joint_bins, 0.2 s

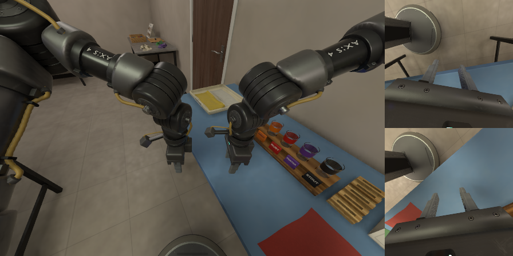R joints 126 18 -114 133 -58 18 -67, 381 -133 948, 0 0 -100, 100 0 0, 51. L joints 120 7 -104 123 -64 19 117, 382 47 948, 0 0 -100, 100 -1 0, 48. Torso joints 644. Base. Head 0 43. Camera 133 0 1346, 73 0 -68, 0 -100 0

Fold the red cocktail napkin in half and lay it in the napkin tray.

128 128 128 129 128 128 128 118 128 128 128 128 128 128 128 112 128 128 128 105 128 128
